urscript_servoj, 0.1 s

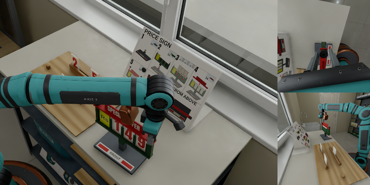R joints 51 8 79 0 93 -161, 481 -524 1077, 0 0 -100, -94 -33 0, 34. Camera -50 -855 1954, 54 42 -73, 66 -75 6
servoj([0.8963, 0.1327, 1.3731, 0.0035, 1.6304, -2.8040])
rq_move(177)

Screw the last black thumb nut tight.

servoj([0.8970, 0.1336, 1.3730, 0.0036, 1.6310, -2.8053])
rq_move(255)
